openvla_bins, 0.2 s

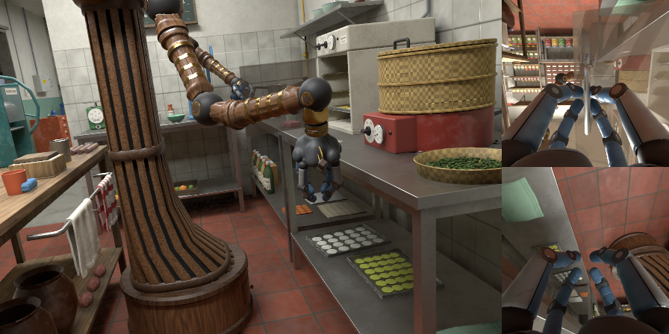R 188 70 1092, 11 88 46, -69 -27 68, 30, tips 0 -25 179, 24 0 179, 0 24 179, -24 0 179. L -18 -318 1902, 19 47 -86, 74 52 44, 18, tips 0 19 179, 18 0 179, 0 -18 179, -19 0 179. Camera 877, -11 -97 -22

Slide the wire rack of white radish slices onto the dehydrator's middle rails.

128 128 128 128 128 128 39 128 128 128 128 128 128 128 128 128 128 128 128 121 122 161 132 144 132 22 128 128 128 128 128 128 128 128 128 128 128 128
